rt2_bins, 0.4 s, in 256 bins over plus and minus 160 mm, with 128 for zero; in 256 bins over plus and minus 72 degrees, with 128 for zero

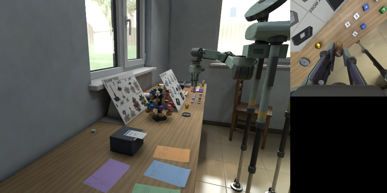R 534 -83 174, 0 0 -100, -68 -73 0, 19. Base. Camera 437 1355 436, 32 -91 -25, -94 -34 0

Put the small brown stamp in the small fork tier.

0 136 181 142 127 128 138 254 128 128 128
